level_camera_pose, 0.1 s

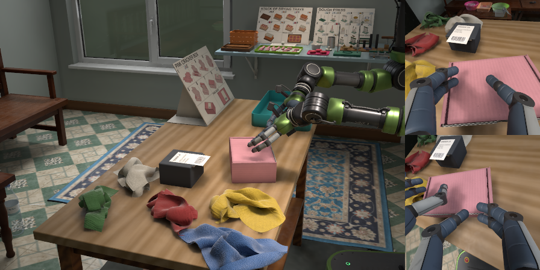R 232 563 1475, -65 74 -17, -8 16 98, 14, tips 0 -15 145, 12 16 146, -12 16 146. L 156 573 1360, -81 59 3, 14 14 98, 50, tips 0 34 146, 12 -33 147, -12 -33 147. Base. Camera 1466, -1 37 93, 100 2 0
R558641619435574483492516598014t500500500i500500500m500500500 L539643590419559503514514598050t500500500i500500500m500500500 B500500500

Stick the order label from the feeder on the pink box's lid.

R545640626470592474497526596008t500507497i500494498m500494498 L528638585410544504526544586030t500490500i500510500m500510500
